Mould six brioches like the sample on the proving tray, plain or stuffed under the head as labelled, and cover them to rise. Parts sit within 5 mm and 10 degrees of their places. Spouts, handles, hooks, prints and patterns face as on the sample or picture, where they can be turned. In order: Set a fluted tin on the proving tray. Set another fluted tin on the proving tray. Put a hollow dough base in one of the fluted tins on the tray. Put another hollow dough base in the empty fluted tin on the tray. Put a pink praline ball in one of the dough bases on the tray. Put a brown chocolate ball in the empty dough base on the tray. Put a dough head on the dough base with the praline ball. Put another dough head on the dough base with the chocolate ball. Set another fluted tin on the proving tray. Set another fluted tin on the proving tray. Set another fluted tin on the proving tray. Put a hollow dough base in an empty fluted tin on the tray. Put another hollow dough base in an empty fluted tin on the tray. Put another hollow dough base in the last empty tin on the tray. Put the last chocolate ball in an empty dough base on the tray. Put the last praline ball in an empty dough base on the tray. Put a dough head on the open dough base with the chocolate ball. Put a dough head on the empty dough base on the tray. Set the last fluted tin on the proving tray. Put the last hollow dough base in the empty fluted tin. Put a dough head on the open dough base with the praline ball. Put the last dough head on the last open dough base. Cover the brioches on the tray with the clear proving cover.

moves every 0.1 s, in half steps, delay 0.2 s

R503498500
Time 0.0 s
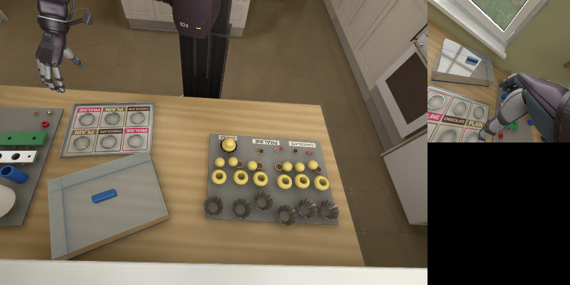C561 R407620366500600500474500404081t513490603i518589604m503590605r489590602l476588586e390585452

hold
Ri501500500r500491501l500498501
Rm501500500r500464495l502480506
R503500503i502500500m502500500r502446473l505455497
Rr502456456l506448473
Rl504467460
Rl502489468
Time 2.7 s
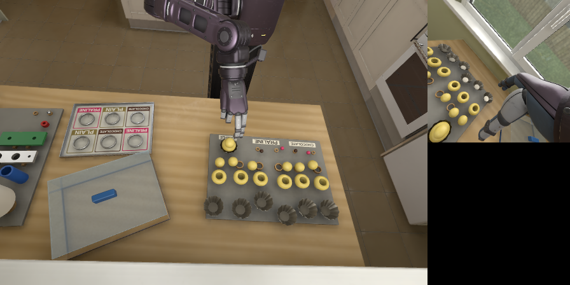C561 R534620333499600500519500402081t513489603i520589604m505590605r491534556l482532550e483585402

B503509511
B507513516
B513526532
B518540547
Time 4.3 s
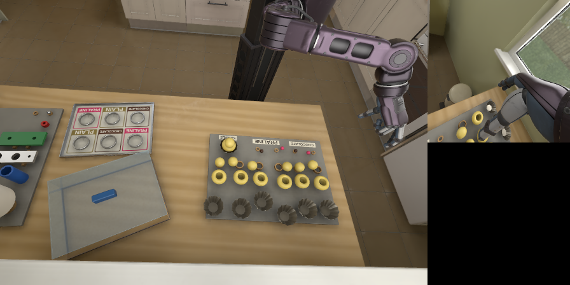C561 R621620331500600500548500412081t513489603i520589604m505590605r491534556l482532550e549585381

hold
hold
hold
R492518489499506499500t500503501i500497501m500497500
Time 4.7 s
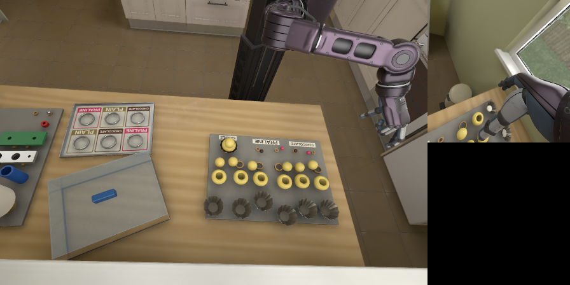C561 R621620331500600500548500412081t513489603i520589604m505590605r491534556l482532550e549585381

R481540471500514497500t500507502i500494502r500500499
R469562454500522494500t500503501i500498501m500497500
R464572443499526493500t500509502i500495501m500495500l500501499
R463578439497528494500t500499500i500501500m500499500l500501500
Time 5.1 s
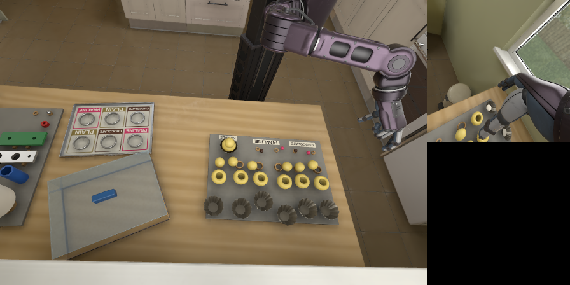C561 R619625327501600500543500410080t513493604i520585606m505587605r491534556l482532550e548589380

R463580439497530494500
R461580440497530494500m500502500
R461580440499528493500
R461578440499528493500
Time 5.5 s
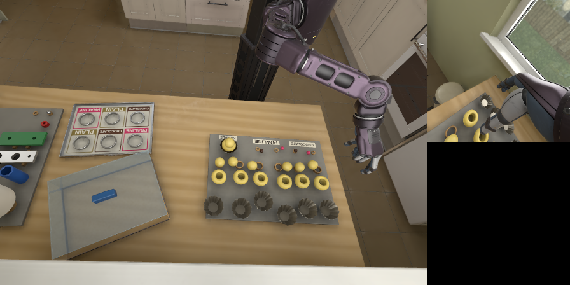C561 R611641314506600499525497403079t513494605i520586605m505585605r491534555l482533550e548597377

R461578440497528494500t500499500
R461578440496530493500
R463580442496528493500
R465576447497526494500
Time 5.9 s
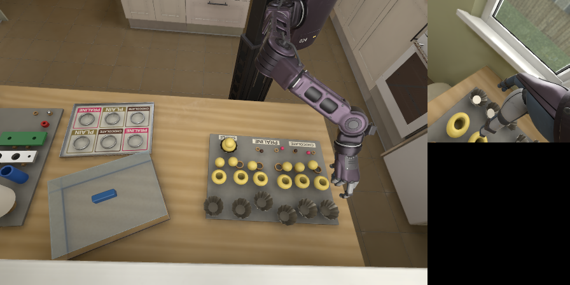C561 R604657302510599497505496400081t513493604i520586605m505586605r491534555l482533550e551605375

R469568454499524496500
R482554470
R492540486499506499500
R497520497
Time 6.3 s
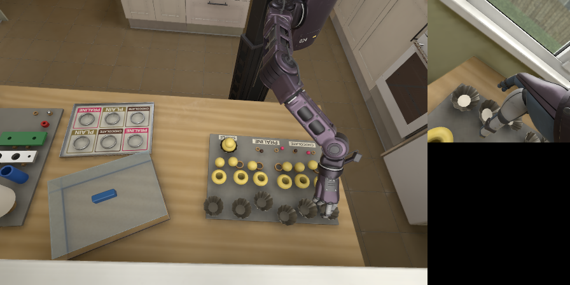C561 R597672291513599494488496401081t513492604i520586605m505586605r491534555l482533550e558615373

R501506501
hold
hold
R500498503
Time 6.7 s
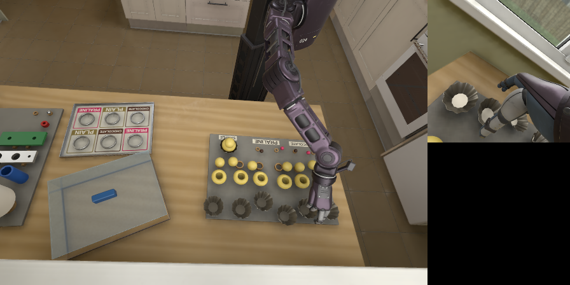C561 R596676290513599494487495401081t513492604i520586605m505586605r491534555l482533550e559616372

hold
hold
R501496504
hold
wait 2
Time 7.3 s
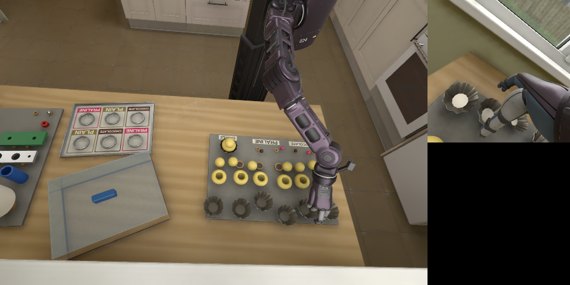C561 R596676290513599494487495401081t513492604i520586605m505586605r491534555l482533550e559616372

R491510508
R486524511e487504501
R483536511e490510501
R490538507
R496538507
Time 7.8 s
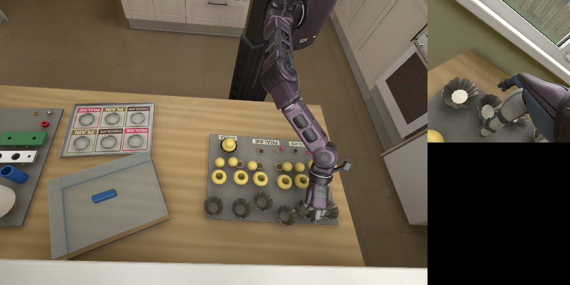C561 R594680291513599493487495401081t513492604i520586605m505586605r491534555l482533550e557617373

R500530503
R500518503
hold
hold
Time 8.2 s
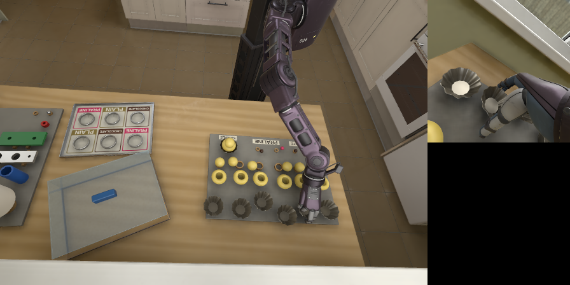C561 R593686292513599494487495401081t513492604i520586605m505586605r491534555l482533550e558620373

hold
Rt500511500i500489500m500488500
hold
Rt500511500i500490499m500488500
Rt500509499i500491499m500489500
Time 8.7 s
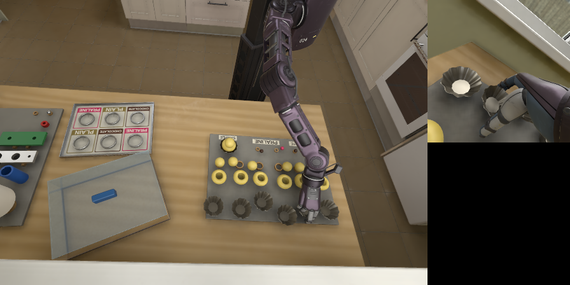C561 R593686292513599494487495401069t513498605i520579606m505580605r491534555l482533550e558621373

Rt500499500i500502500m500495500
Rt500502500i500499500m500500499
Rt500508500i500497500m500500499l501500499
Rt500511500i500495500m500498499r500500497l501500498
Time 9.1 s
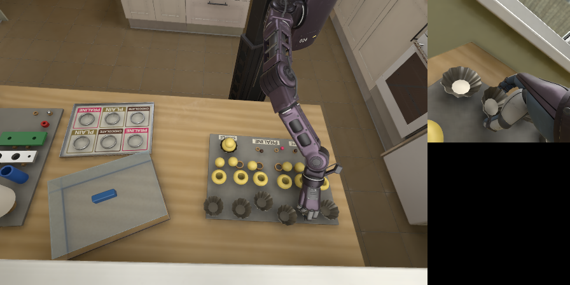C561 R593686292513599494487495401058t513502604i520575605m505571606r491534555l482533550e558621373

R500480503m500496500
R500448503i499494500m500495500l500500498
R496416507500504500500r500500498l500500498
R484396513500510500500r500500498
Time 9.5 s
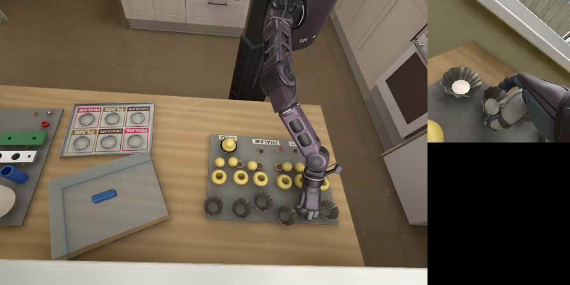C561 R593684292513599494487495401055t512506604i520574605m505572605r492534553l482533548e557618373

R460404528500518500500
R430430543500524500500r500500498l500501498
R407462557500528500500
R397484564500528500500
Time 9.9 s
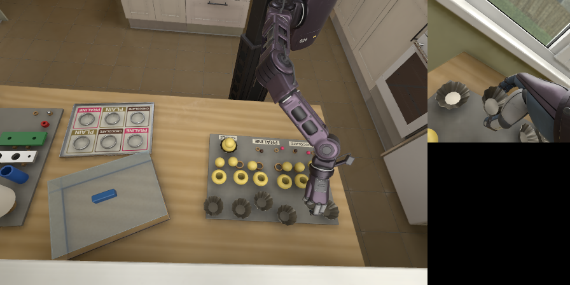C561 R590668294513599493481495402054t512506604i520573605m505571605r492534551l482533546e550610374

R395496567500530500500
R395500567501530501500t501508500r500501499l500500499
R395500567501530501500
R396500565501528501500
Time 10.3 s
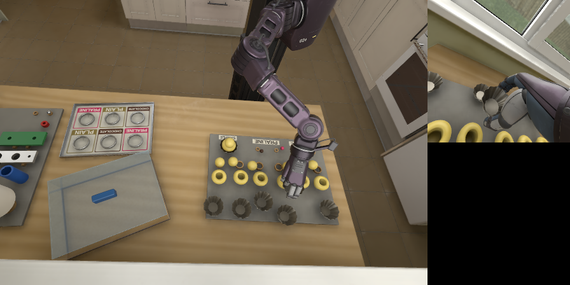C561 R568663306511599489460495409054t512506604i520573605m505571605r492534549l482534545e527607385

R393502565500528500500
R393502565500530500500
R395500564501530501500t500508500r500501499
R397500564501528501500
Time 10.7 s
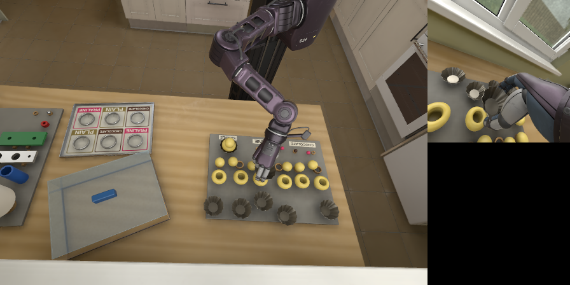C561 R550663317509599488445495417054t513506604i520573605m505571605r492534549l482534544e515611394

R399500562501528501500
R404500560500526500500
R406500558500526500500
R404500560501528501500
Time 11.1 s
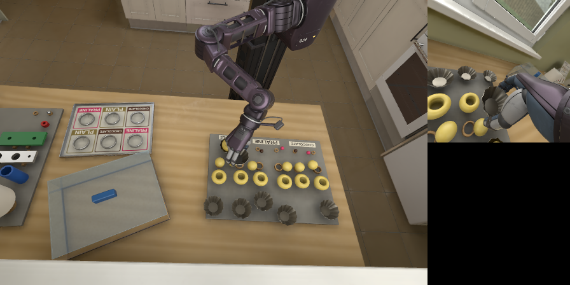C561 R526663331506599486428495431054t513506604i520573605m505571605r492535548l482534544e501619412

R400500561501528501500e469482569
R397500564501528501500e472472569
R399498562500528500500
R397498561500530500500
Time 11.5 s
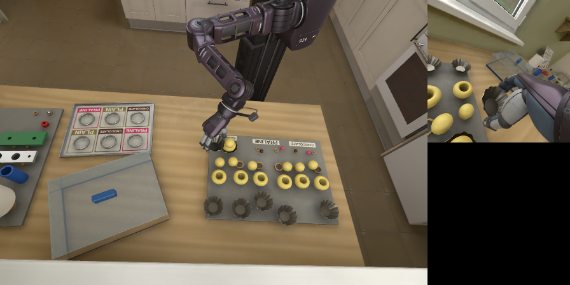C561 R507664342503599486417495445054t513506604i520573605m505571605r492535548l482534544e495618426

R397500561500530500500
R396500562501530501500e497422545
R397500564501528501500e501408538
R395496564501530501500
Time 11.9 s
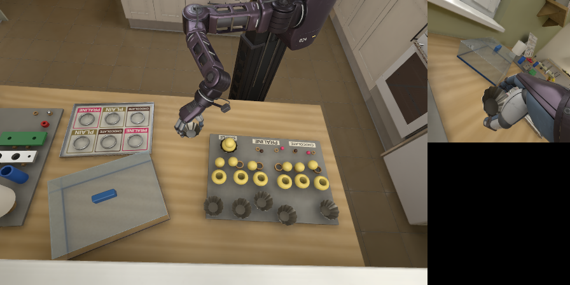C561 R486664354501599485407495462054t513506604i520573605m505571605r492535548l482534544e492613438

R393494562499530501500
R397498561500528500500
R399500562500528500500
R399500562501530501500e500502520
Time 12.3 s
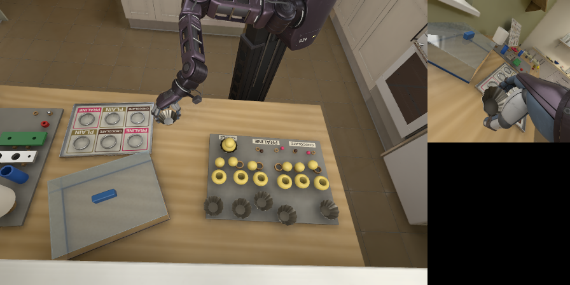C561 R465663366498599485402495481054t513506604i520573605m505571605r492535548l482534544e493603444

R399506562501530501500e497512506
R403520558501528501500e496522496
R416540548500526503500
R447566532499520501500
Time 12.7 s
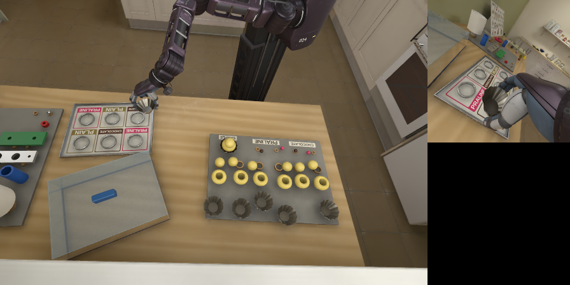C561 R447664377496599486400495499054t513506604i520573605m505571605r492535548l482534544e492603447

R477580514500512500500
R496572504
R503548500
R504522499
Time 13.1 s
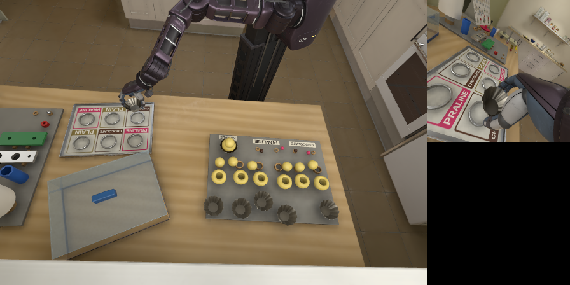C561 R434677384494599487401496513054t513506604i520573605m505571605r492535548l482534544e492610442

R504506499
hold
hold
hold
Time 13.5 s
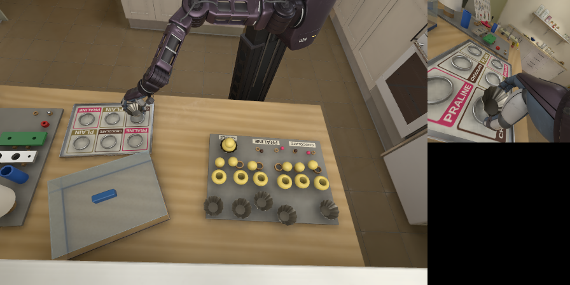C561 R434682384494599487401495513054t513506604i520573605m505571605r492535548l482534544e492611441

hold
hold
R506498497
Rt499508500i500495500
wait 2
R500514497
R497528494e500524480
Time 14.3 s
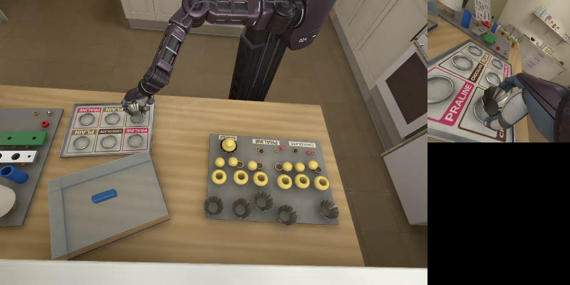C561 R434682384494599487401495513054t512506604i520573605m505571605r492535548l482534544e492611441

R499532493
R500526494
R501514499
hold
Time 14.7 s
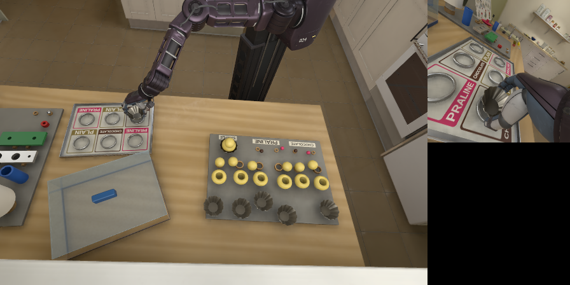C561 R433687383494599487401495513054t512506604i520573605m505571605r492535548l482534544e492614438

R504498501t501508500
hold
hold
Rt501504500i500498500m500498500
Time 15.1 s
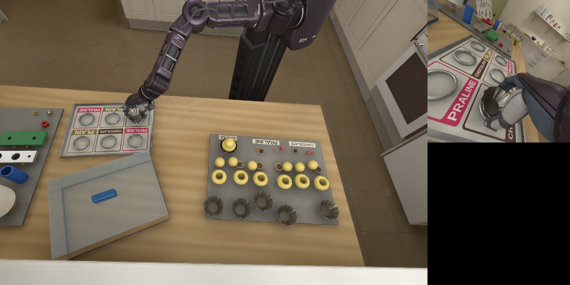C561 R433688383494599487401495513054t512506604i520573605m505571605r492535548l482534544e492614437

Rt499500500i500499500m500499500
Rt500498500i500502500m500502500
Rt499496500i500504500m500504500
Rt500490500i500510500m500512500r500500501l500500501
Rt500488500i499509501m500513500r500500503
Rt501492500r500499503l501499505
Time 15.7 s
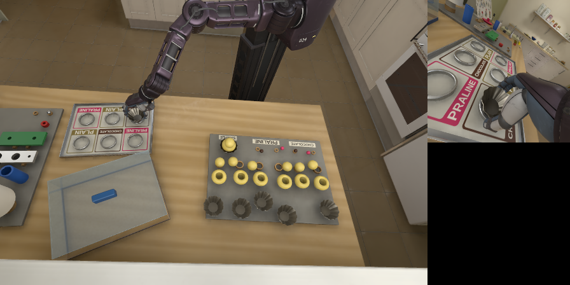C561 R433688383494599487401495513061t512502604i520577605m505574605r492535548l482534544e492614437

Ri500503500r500497503l501499504
Rm500501500r500498503l500500503
Rt500501500r500499503l500500501
R503482500l500500501
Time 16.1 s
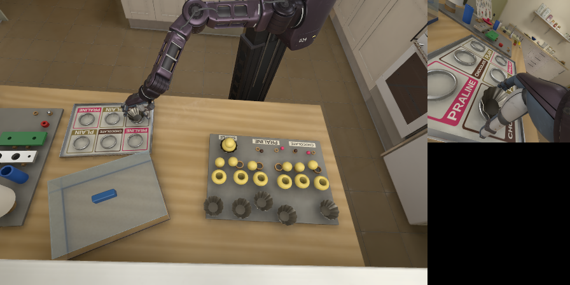C561 R433688383494599487401495513081t512492604i520586606m505586605r492533552l482533548e492614437

R503454500
R520434489499496501500r500501501
R547432471499488501500l500500501
R573448451497480500500r500501501e500480514
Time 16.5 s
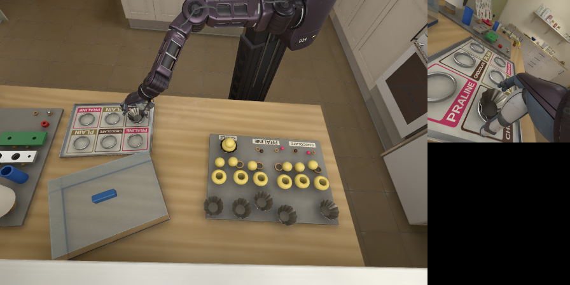C561 R433683383494599487401495513080t512493604i520586605m505586605r492533554l482533549e492611440

R588472439499476499500i500499500e500496500
R596490432497476497500
R597498430497476497500
R598500432496476499500i500501500
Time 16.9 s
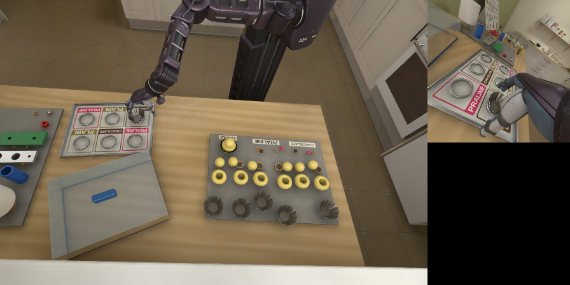C561 R447675374496599485400495500080t512493604i520585606m505586605r492534555l482533550e492608441

R598500432497474500500
R598500432497474500500e505514462
R598500432497476497500e506516460
R598498432497476497500e509518452
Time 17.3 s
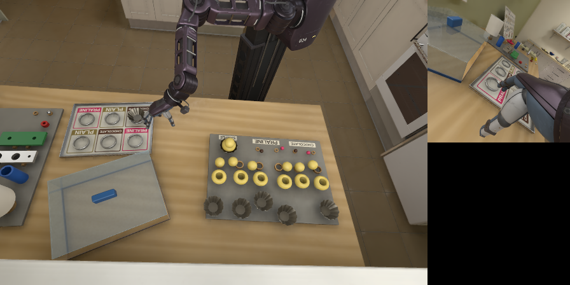C561 R464675362498598483401496485080t512493604i520586605m505586605r492534555l482533550e493608437

R598498432497476497500e512514449
R598500432496476499500e513518448
R598500432496476499500
R597500433497476500500
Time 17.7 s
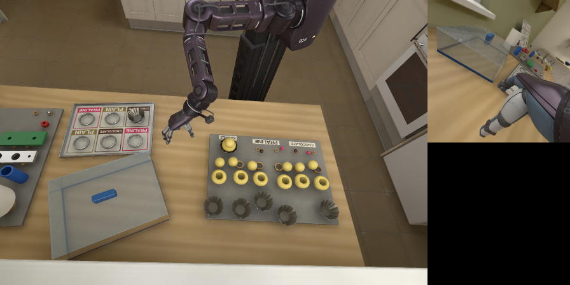C561 R486674347503598481406497467080t512493604i520586605m505586605r492534555l482533550e495612426

R597498433499476499500
R597498433499476499500
R596500435497476497500
R597500433496476499500
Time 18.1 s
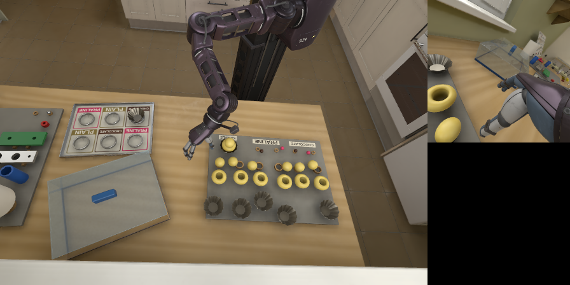C561 R505674333507598480412497452080t512493604i520586605m505586605r492534555l482533550e500615414

R597500433496476499500
R597498433496476499500
R597498433496476499500
R598498435496476499500
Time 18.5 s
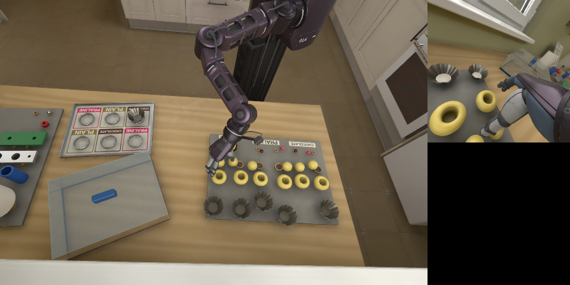C561 R524675320512597480421497439080t512493604i520586605m505586605r492534555l482533550e508619402

R597498433496476499500
R597498433496476499500
R597498433496476499500e571506441
R597498436497476500500e577504444
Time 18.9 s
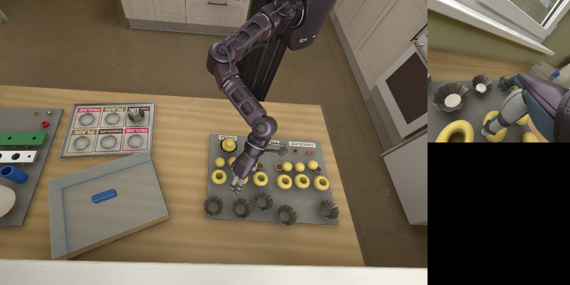C561 R543675307516597480432496427080t512493604i520586605m505586605r492534555l482533550e520623390

R596498435497476500500e583508450
R591500439496478499500
R584502443497484497500
R568508456499492499500
